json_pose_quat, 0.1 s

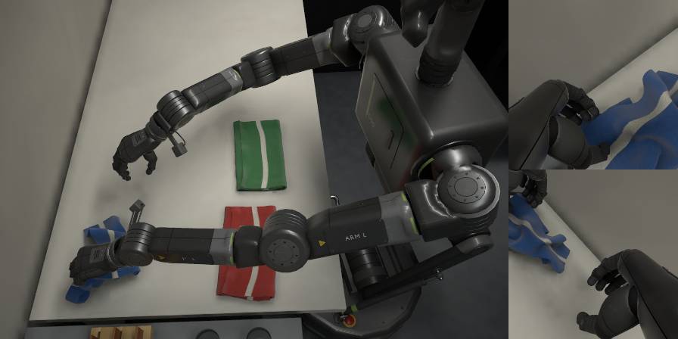R 644 -152 915, 21 4 -98, 96 17 21, 40, tips 15 19 124, 21 74 125, 4 74 125, -12 75 121, -28 77 109. L 764 67 864, 24 -4 -97, -96 17 -24, 40, tips 15 -19 124, 21 -74 125, 4 -74 125, -12 -75 122, -28 -76 109. Base. Camera 425 505 1833, -7 -54 -84, -98 20 -4
{"right": {"position": [0.644, -0.152, 0.915], "rotation": [0.067, 0.640, 0.761, 0.081], "gripper": 0.040, "thumb": [0.015, 0.019, 0.124], "index": [0.021, 0.074, 0.125], "middle": [0.004, 0.074, 0.125], "ring": [-0.012, 0.075, 0.121], "little": [-0.028, 0.077, 0.109]}, "left": {"position": [0.764, 0.067, 0.864], "rotation": [0.077, -0.638, 0.761, -0.094], "gripper": 0.040, "thumb": [0.015, -0.019, 0.124], "index": [0.021, -0.074, 0.125], "middle": [0.004, -0.074, 0.125], "ring": [-0.012, -0.075, 0.122], "little": [-0.028, -0.076, 0.109]}, "base": [0.000, 0.000, 0.000]}

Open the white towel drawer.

{"right": {"position": [0.643, -0.152, 0.914], "thumb": [0.015, 0.019, 0.125]}, "left": {"position": [0.764, 0.067, 0.863], "gripper": 0.030, "thumb": [0.015, -0.024, 0.124], "index": [0.021, -0.069, 0.125], "middle": [0.004, -0.069, 0.125], "ring": [-0.012, -0.070, 0.122], "little": [-0.028, -0.070, 0.109]}}
